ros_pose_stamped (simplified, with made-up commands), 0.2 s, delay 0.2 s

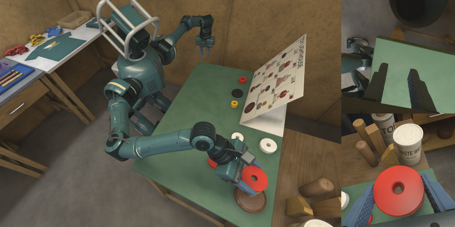R 683 -358 999, 76 0 -65, 0 -100 0, 70. L 279 351 882, -1 1 -100, 100 0 -1, 32. Base. Camera 582 -551 1506, -37 49 -79, 88 46 -13
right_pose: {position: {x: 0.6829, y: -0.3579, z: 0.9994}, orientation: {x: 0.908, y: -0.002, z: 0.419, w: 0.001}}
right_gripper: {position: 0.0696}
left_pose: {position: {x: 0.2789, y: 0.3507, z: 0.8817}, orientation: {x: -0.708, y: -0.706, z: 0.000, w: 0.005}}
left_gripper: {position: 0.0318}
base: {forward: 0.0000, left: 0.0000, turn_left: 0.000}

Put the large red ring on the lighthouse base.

right_pose: {position: {x: 0.7169, y: -0.3583, z: 0.9985}, orientation: {x: 0.907, y: -0.002, z: 0.420, w: 0.002}}
right_gripper: {position: 0.0629}
base: {forward: -0.0002, left: 0.0000, turn_left: 0.000}
